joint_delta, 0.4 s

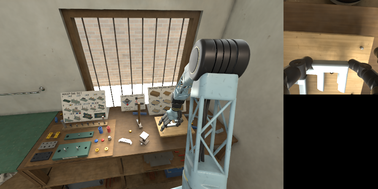R joints 20 24 0 119 0 37 -106, 576 -189 123, -1 0 -100, 8 100 0, 71, tips 0 -48 176, 30 94 176, 0 46 178, -30 96 176. Torso joints 446. Base. Head -12 33. Camera 28 185 837, 82 -18 -55, -21 -98 0

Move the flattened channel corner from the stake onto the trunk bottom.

R501506500504499488499485t500509499i500500500m500488498r500500500 B500500500
